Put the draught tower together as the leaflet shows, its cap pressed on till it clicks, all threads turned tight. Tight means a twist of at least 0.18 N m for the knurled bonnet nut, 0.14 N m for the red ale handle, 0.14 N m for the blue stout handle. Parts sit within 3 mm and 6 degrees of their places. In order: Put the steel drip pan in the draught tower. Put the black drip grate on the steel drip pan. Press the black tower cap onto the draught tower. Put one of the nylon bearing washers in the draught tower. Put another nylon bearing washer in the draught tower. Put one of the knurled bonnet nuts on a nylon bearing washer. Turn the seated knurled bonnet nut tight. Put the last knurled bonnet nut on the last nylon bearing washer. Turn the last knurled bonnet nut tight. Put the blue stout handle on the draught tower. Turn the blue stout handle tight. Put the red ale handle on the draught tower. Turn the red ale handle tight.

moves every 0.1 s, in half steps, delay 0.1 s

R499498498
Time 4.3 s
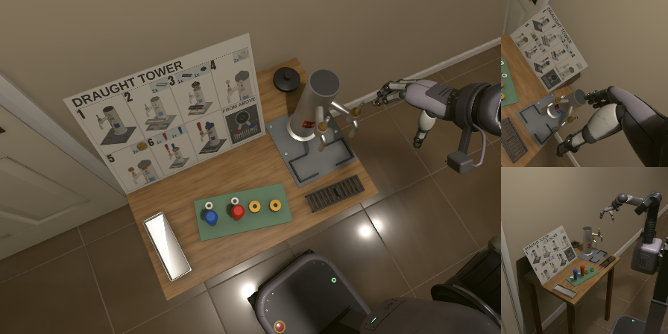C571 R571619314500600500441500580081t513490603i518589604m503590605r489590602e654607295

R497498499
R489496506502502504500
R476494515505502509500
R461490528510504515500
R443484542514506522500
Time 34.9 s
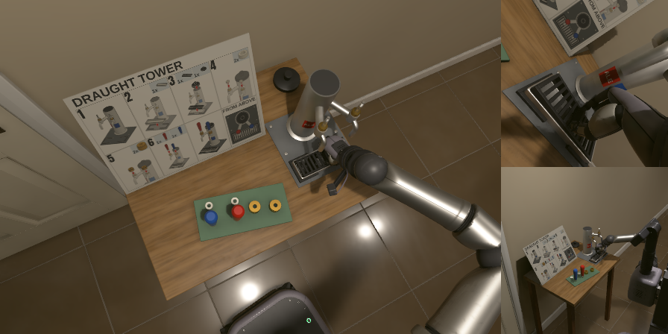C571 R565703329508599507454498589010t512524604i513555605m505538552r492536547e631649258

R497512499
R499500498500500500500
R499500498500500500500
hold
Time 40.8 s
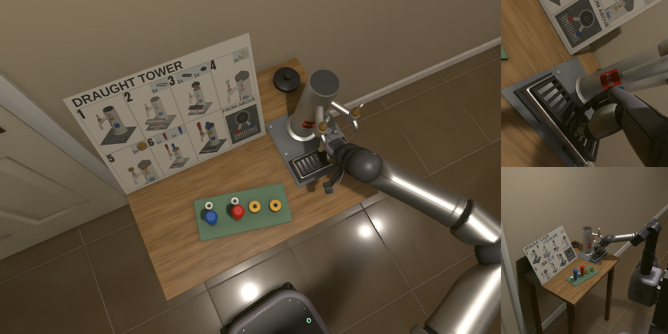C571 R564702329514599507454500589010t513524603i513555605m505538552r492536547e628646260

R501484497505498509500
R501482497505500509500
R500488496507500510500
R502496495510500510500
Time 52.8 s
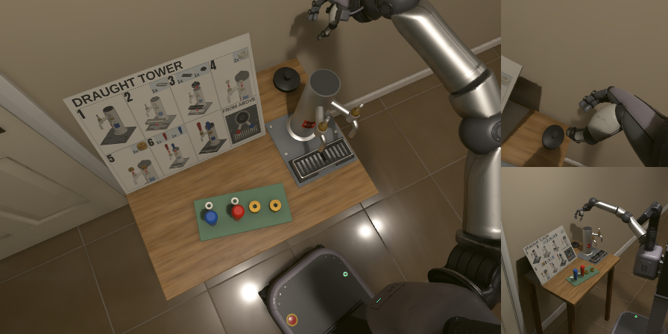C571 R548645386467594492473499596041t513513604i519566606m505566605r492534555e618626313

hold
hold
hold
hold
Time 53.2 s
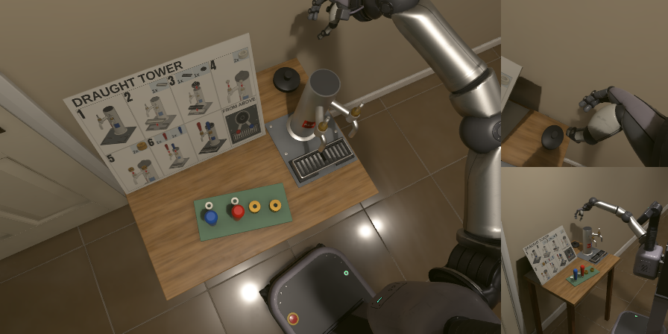C571 R548644386467594492473499596041t513513604i519566606m505566605r492534555e618626315

hold
hold
R497508499
R496522502
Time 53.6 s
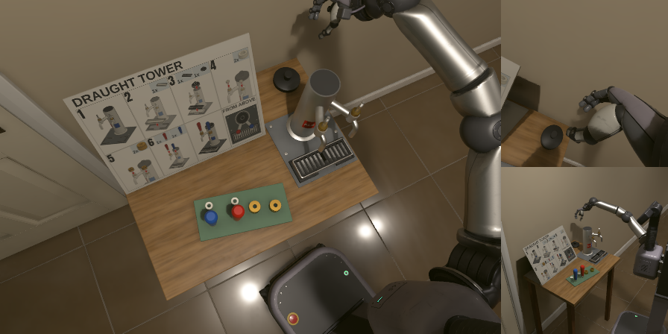C571 R548644386467594492473499596041t513513604i519566606m505566605r492534555e619626315

R493550508
R489576513
R484600517
R483616523
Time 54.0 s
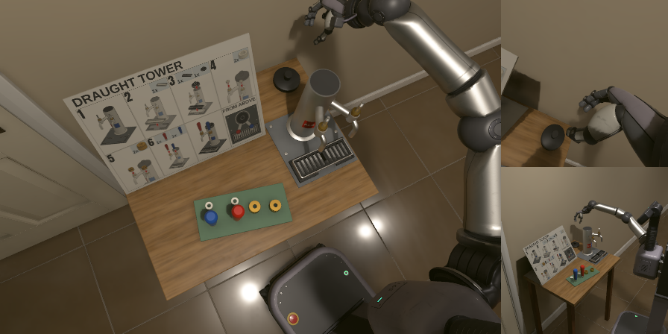C571 R547653388467594492473499596041t513513604i519566606m505566605r492534555e619629316

R481624524498498501500
R483628523
R484626520e483564518
R487620518
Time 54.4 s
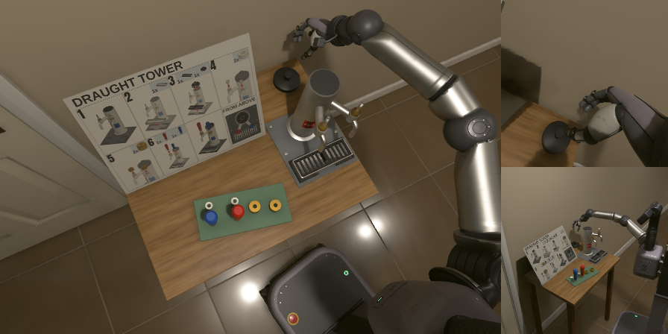C571 R544674393467594491473500596041t513513604i519566606m505566605r492534555e618636319

R490604510500500500500
R496584505
R499556498
R501534497
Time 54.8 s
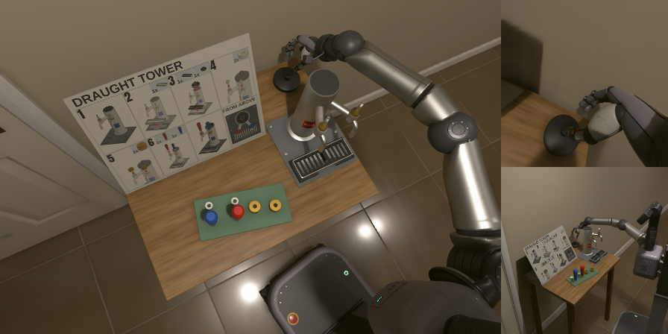C571 R543691395467594490472500596041t513513604i519566606m505566605r492534555e615645321

R501516497
hold
hold
hold
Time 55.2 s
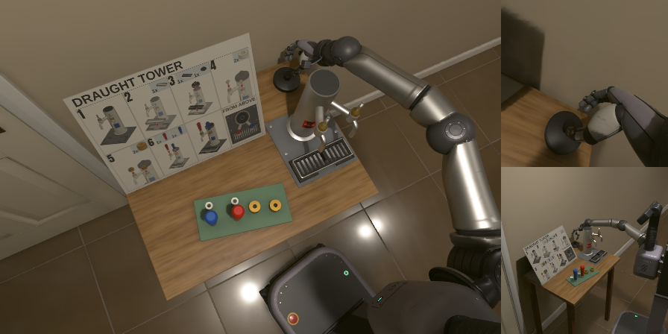C571 R543694395467594491473500596041t513513604i519566606m505566605r492534555e615647321

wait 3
R500504496
R499514494
R499526494
R499536494
R498540496
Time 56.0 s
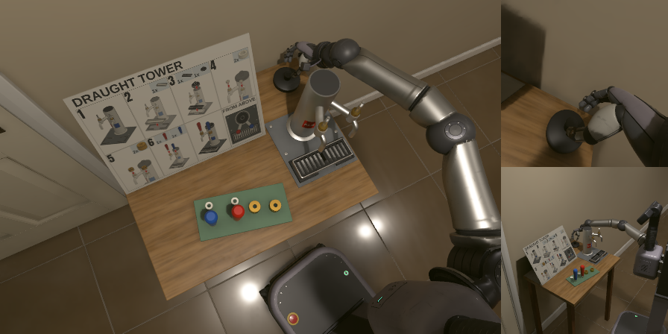C571 R543696394467594491473500596041t513513604i519566606m505566605r492534555e616648321

R499538498
R499532498
R501524497t500504500i501496500m500496500
R501516497t500512500i501488500m500488500
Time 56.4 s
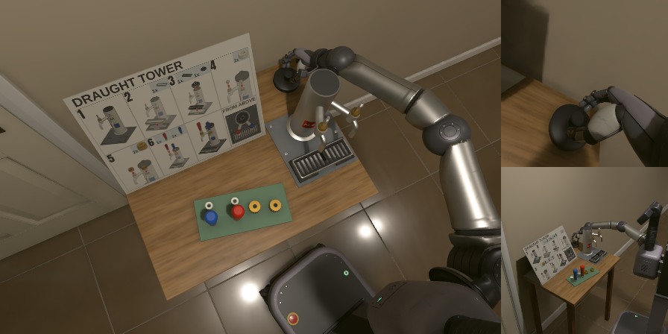C571 R543703394467594491473500596041t513513604i519566606m505566605r492534555e615650322

Ri500488500m500488500
R499502498t500511500i500488500m500488500
Rt500504500m500495500
Rt500500499i500498499m500500499
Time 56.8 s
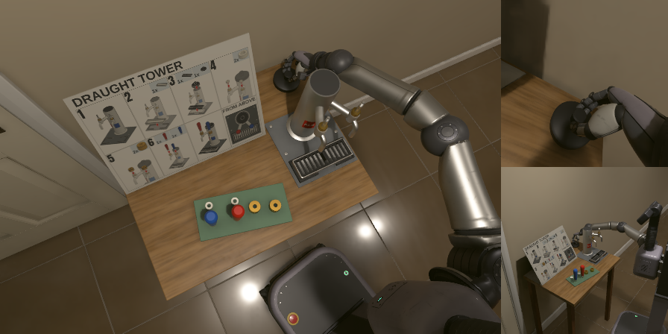C571 R543705394467594491473500596020t513523605i520555606m505555605r492534555e615651322

Rt501507497i499496498m500498498r500500499
Rt502514495i498494497m500495497r500500497
Rt502518495i498492498m500493498
Rt502516496i499491498m500493498
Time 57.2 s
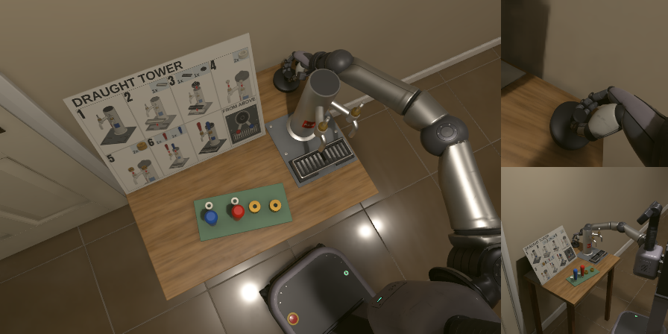C571 R543706394467594491473500596018t513523604i520554605m505554605r492534554e615651322

Rr500500498
Ri499490497r500500498
Ri498491497r500500498
hold
